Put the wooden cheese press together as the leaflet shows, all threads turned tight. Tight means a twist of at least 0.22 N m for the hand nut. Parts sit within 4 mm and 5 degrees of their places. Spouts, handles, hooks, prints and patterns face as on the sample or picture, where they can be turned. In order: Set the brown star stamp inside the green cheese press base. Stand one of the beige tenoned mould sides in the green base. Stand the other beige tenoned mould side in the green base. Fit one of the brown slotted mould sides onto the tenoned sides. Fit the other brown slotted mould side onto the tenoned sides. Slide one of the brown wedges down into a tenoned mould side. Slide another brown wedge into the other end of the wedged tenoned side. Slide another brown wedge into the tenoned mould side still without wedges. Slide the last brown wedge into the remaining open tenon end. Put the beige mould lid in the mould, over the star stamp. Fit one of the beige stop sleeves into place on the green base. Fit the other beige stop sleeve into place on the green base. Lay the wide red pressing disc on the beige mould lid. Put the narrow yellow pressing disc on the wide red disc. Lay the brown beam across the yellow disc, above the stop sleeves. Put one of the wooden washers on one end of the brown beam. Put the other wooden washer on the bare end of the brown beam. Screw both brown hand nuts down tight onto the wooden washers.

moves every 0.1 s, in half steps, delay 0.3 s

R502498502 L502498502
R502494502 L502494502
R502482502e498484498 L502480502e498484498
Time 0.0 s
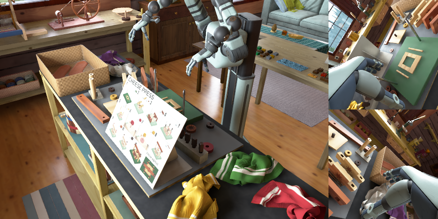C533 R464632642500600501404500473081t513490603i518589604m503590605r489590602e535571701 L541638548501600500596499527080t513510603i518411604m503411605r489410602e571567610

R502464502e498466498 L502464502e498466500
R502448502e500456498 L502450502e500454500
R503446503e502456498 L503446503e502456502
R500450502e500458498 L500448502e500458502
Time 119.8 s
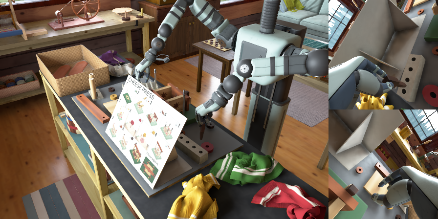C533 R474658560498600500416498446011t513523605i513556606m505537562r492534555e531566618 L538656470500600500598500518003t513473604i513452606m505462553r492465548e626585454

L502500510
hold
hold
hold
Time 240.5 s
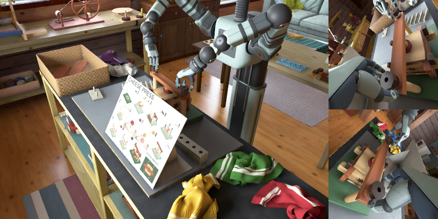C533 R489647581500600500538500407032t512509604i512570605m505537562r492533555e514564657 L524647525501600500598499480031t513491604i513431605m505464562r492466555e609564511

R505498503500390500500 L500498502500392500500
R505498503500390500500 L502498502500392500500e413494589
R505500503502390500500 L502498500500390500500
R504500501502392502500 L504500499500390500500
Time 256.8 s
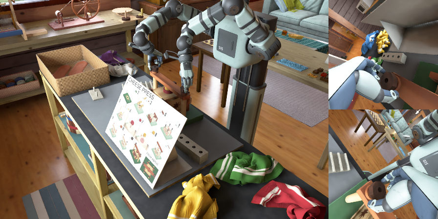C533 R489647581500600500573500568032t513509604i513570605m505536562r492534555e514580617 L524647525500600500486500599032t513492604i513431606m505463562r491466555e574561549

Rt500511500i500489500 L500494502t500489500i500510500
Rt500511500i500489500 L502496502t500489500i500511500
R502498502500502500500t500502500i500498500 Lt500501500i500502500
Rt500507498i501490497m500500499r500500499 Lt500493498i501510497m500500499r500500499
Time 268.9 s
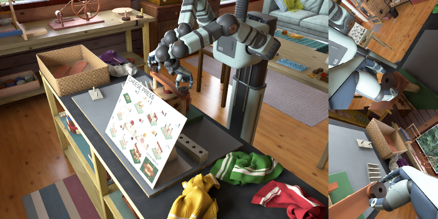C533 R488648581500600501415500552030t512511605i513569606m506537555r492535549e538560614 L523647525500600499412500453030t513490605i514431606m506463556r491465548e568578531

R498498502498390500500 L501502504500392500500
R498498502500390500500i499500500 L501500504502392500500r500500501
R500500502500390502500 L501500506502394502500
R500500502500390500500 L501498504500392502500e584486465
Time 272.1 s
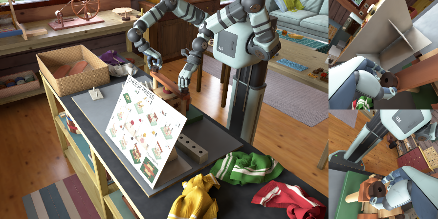C533 R489648581500600499600500493021t512516605i512562606m506537562r492534555e509576633 L524647525500600501560499580020t513483605i512437606m506463562r491466555e591555534

R502498500500526500500t505538485i507464483m500500497 L502500502498528500500t504462482i507542479
R500498500500554500500t505541482i507462480r500500497 L503498503500556502500i507540480m500500497
R502498502500578500500t505541481i507460479m500500497 L504498501500584502500t504461482i508541480m500500497r500500498
R502498500500590500500r500500498 L504498501500602502500t504462482r500500498
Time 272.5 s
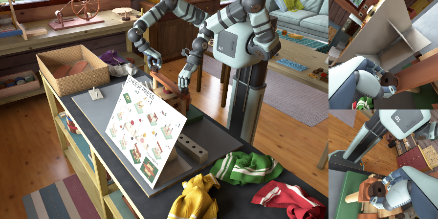C533 R489648581500600500599500486019t513517604i513560606m506537560r492534554e508576634 L524647525501600500566500575018t513481604i512439605m506463560r491466553e592555533

R502498500500594500500m500500497r500500498e506474574 L502498502500610502500i508541479m500500497r500500498e571550406
R502498500500594500500r500500498 L502498500498612502500r500499498
R500498500498596500500 L502498500498614502500
R500498500498596500500m500500498r500500498 L500498500498614502500t503462482m500500498r500499498
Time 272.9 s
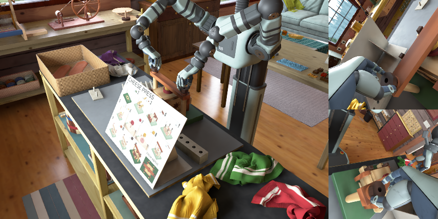C533 R489648581500600500579500438019t512517604i513560606m506537558r492534551e509571644 L524647525501600501596499527017t514481604i512438605m506463557r491466551e603558520

R500498500500596500500 L500498500498614502500
R500498500500596500500 L500498500498608502500
R500498500500596502500m500501498r500501499 L500498500498590502500i508541479m500499498r500499499
R500498500500592502500 L500498500498568502500
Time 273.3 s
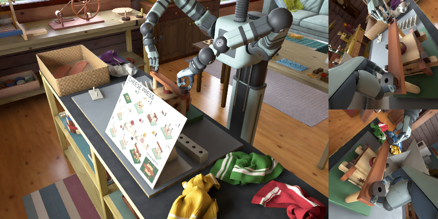C533 R489648581500600500513500401019t512517604i513560606m506537555r492534549e514564660 L524647525501600500581499441017t514481604i512438605m506463555r491465548e608568508

R500498500498578500500 L502498500498556500500
R500498500498564500500e521480465 L502498500500552500500
R500498500498556500500t508541481r500501499 L500498502500552500500t500463483r500500499
R500498500500554500500 L502498502500554500500
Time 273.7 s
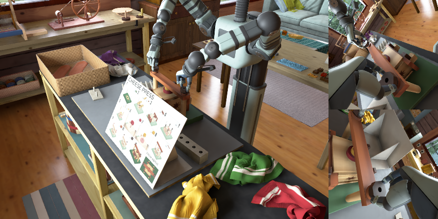C533 R489648581500600500451500413019t511517604i513560606m506538553r492535548e520558657 L524647525500600500538500408017t516480604i512438605m506462553r491464547e598571510

R500498500500552500500 L502498502498552500500
R500498500500554500500 L502498502500550500500
R500496500500554500500 L502498502500532500500
R500498500500550500500 Lt497463482i508542478
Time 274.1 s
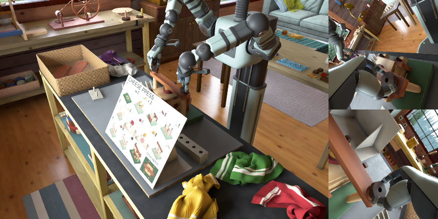C533 R489648581500600500422500438019t509517604i514560606m506538553r492536547e525554648 L524647525500600500502500400017t516480604i512438605m506462553r491464547e589573514

R500496502500534502500t514541481i506461479
hold
Lt495464483
hold
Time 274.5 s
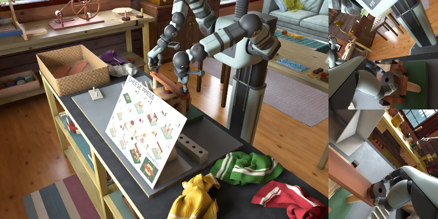C533 R489648581500600500407500464018t505518604i515559606m506538553r492536547e530553639 L524647525500600500488500401017t518480604i512438605m506462553r491464547e585574515

R500496502500504500500t517541480 L504496501500504500500
R500498502500516498500 L504496501500518500500t494464483
R500498502500530498500 L504498501500534498500
R500498502500538500500 L504498501500542498500
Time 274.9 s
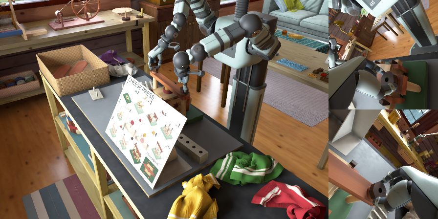C533 R489648581499600500406499467019t506518604i514559606m506538553r492536547e531552637 L524647525500600500487500401017t518479604i512437605m506462553r491464547e585574515

R500498502500538500500 L504496501500542500500
R502496502500526500500t516542480i506462480 L504496501498528500500t493464483
hold
hold
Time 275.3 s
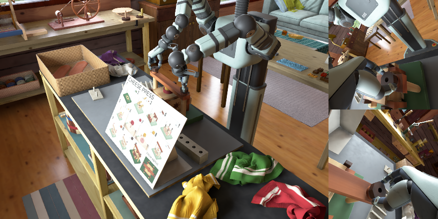C533 R488648581500600500401500485019t508517604i514559605m506538553r492536547e533553633 L524647525500600500466500406017t518479604i511437605m506462553r491464547e581575518

L504496501500502500500
Rt518542479 Lt492465483i507544478
hold
R500496502
R500494502
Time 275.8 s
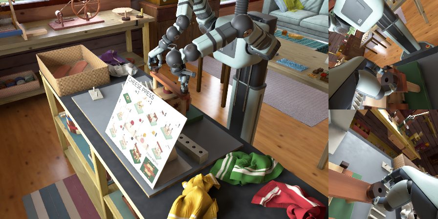C533 R488648581500600500400500492019t508517604i514559605m506538553r492536547e534553630 L524647525500600500459500409017t517479604i511437605m506462553r491464547e579576520

Lt491465483i507544477
Rt519543479i507462481
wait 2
Rt516543478i508464482
hold
L502498502500502500500t493470487i507537484
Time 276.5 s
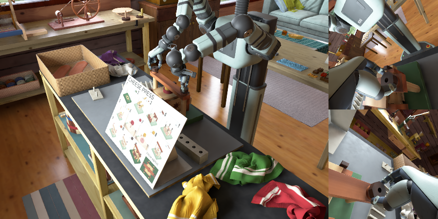C533 R488648582500600500400500492020t513516605i512559605m506538553r492536547e534553630 L524647525500600500459500409017t516479604i511437605m506462553r491464547e579576520

R502494500500516500500t512543479 L502498502500490500500t495488497i503516497
R502494500500530500500 L502496502500476500500t500501500i500499500
R502494498500536502500 L502498502500480500500
R502494500500536502500 L502498500i500499500
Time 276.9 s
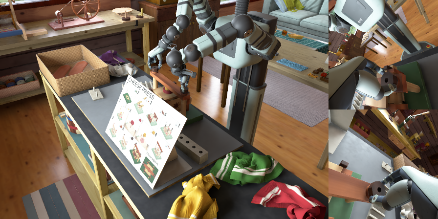C533 R488648582500600500400500495020t515516605i512559605m506538553r492536547e534553629 L524647525501600500462500407018t516480604i512437605m506462553r491464547e579576519

R502496502498526500500 Lt500500499i500499500
R502496502498514500500 Lt500502500i500498500
L503498503t499508500i500495500m500501502r500501502
Lt498511501i501492500m500500505r500502505
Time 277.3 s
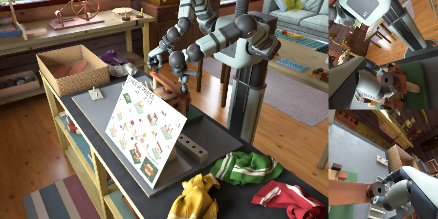C533 R488648582500600500401500515020t509516604i513559605m506538553r492536547e536555624 L524647525501600500471500404021t516482604i511434605m506462553r491464547e581575518

Lm500500505r501502506
Lt498506500i501497500m500500505r501501505
L503498503t498502500i500501500m500500504r500500504
L505498505i500502500m500501504r500500503
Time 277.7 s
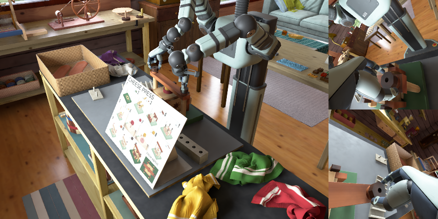C533 R488648582500600500401500516020t509516604i513559605m506538553r492536547e536555624 L524647525501600500470500404032t515490604i512428606m506463556r491466550e581575518

hold
hold
hold
Rt512526493i503478493 Lt500501500
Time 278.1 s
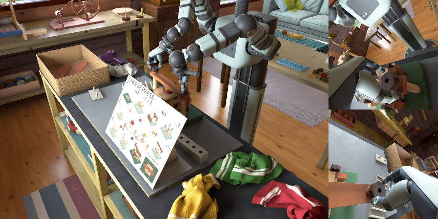C533 R488648582500600500401500516020t509516604i513559605m506538553r492536547e536555624 L524647525501600500470500404035t513493605i512428606m506463561r492466555e581575518

Rt501503500i500498500
Rt500499500i500501500 Li500499500
L502494502
Rt501500500i499500500 L502474502
R501498504t501500500i499500500 L500452502500498502500
Rt502496499i500503499 L502452502500492502500
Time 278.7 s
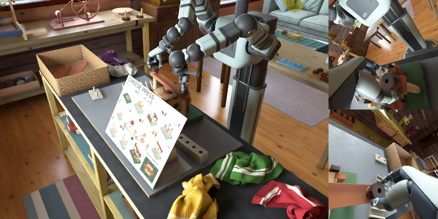C533 R488648582500600500401500517023t508514605i513562606m506538553r492536547e536555624 L524647525501600500470500404036t513494605i512428606m506463562r492466555e582575518

Rt503494499i500507499m500499504r500499504 L504462501500482500500
Rt504492499i500512499m500500505 L511472495500466500500
R502496502t503493500m500500505r500499504 L516476490500452500500
R502474502t501497500i500505500m500500505r500499505 L522482487500444500500
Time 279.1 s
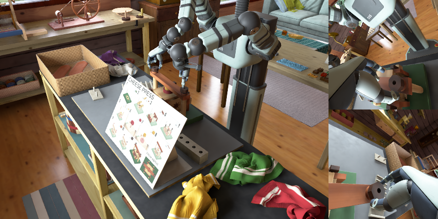C533 R488648582500600500402500518026t509512604i513563605m506538553r492536547e536555623 L524639525500600500474500403036t513494605i512427606m506463562r492466555e584572518

R502450502500498500500t500499501i500500501m500499504 L523486485502442500500
R503440503500490500500m500499504 L524488487502442500500e566492473
R500442510500478500500i500499500 L522490487500440500500e568496475
R498452519500462500500t500501500r500500501 L520492487500440500500e566496481
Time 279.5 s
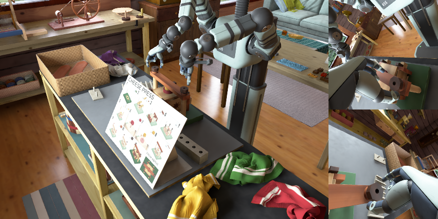C533 R488644582500600500402500518038t512505604i513574605m506537559r492534553e537554624 L527635522500600500509500400036t513494605i512427606m506463562r492466555e594568514

R494462530500450500500 L518492488500442500500e561494488
R490472537500442500500 L518492490500440500500e559496491
R490482539500442500500 L518492490500442500500
R491490541500442500500 L520492487502442500500
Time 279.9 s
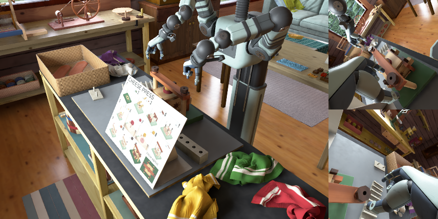C533 R488633584500600501400500493036t512506605i513573605m506536562r492534555e540547639 L532633518500600500554500416036t513494605i512427606m506463562r492466555e612566509

R493492541500442500500e467518602 L519492485502440498500
R493494541500442500500 L519492485500440498500
R491496543500442500500 L521492485500442500500
R490498545500442500500 L523494485500442500500
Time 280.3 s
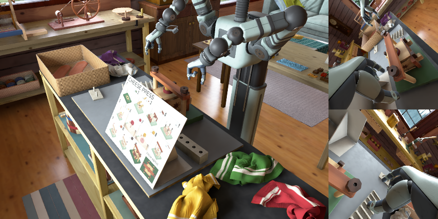C533 R486630592500600500412500453036t512506604i513573605m506536562r492534555e535548660 L536631515500600501585500447036t513494605i512427606m506463562r492466555e625565508

R490498545500444500500 L525494484500444498500
R491498543500454502500 L525494482500452498500
R492498539500464502500 L521496483500464500500e520504500
R497498523500480500500 L514498491500480500500e513510493
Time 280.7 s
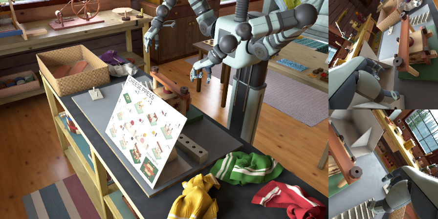C533 R484629601500600500438500421036t512506604i513573605m506536562r492534555e531555679 L541630511500600500599500486036t513494605i512427606m506463562r492466555e633563510

R500500508500492500500 Le503506495
L502498500
hold
R502498502
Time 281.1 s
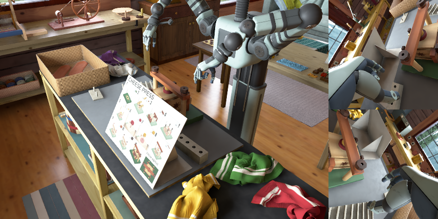C533 R483629606500600499453499412036t512506604i513573605m506536562r492534555e530559685 L543630508500600500600500504036t513494605i512427606m506463562r492466555e637564510

hold
hold
hold
hold
hold
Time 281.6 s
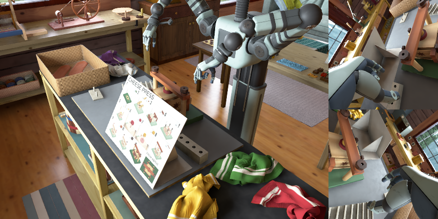C533 R483629606499600499453499412036t512506604i513573605m506536562r492534555e530559685 L543630508500600500600500503036t513494605i512427606m506463562r492466555e636564510

hold
hold
hold
hold
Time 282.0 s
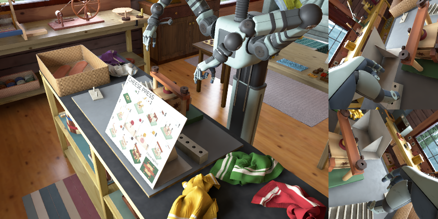C533 R483629606499600500453499412036t512506604i513573605m506536562r492534555e530559685 L543630508500600500600500503036t513494605i512427606m506463562r492466555e636564510

hold
hold
hold
hold
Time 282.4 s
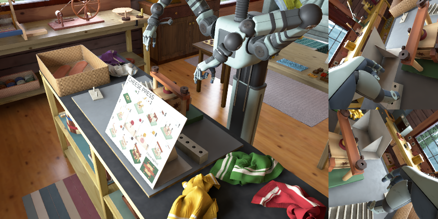C533 R483629606499600500453499412036t512506604i513573605m506536562r492534555e530559685 L543630508500600500600500503036t513494605i512427606m506463562r492466555e636564510

done
